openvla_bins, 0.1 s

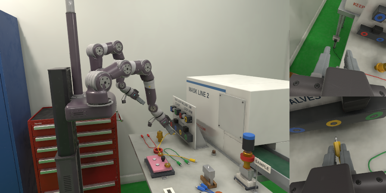R 179 239 1400, 56 78 27, 23 17 -96, 14. L -21 45 1616, 70 58 42, 40 17 -90, 34. Base. Camera 594, -3 -98 -19

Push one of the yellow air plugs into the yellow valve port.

132 128 129 129 131 123 0 128 128 128 128 128 128 92 128 128 128
